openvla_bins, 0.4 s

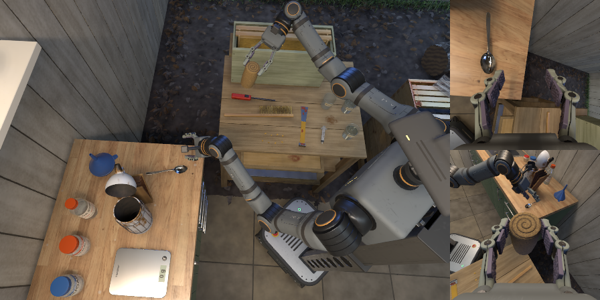R 107 -310 1043, -58 80 16, -80 -59 7, 54. L -154 -14 1155, -61 -1 79, -10 -99 -9, 72. Camera 1207, 0 -39 -92

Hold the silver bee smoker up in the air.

134 120 114 117 137 128 116 78 182 99 59 52 130 172
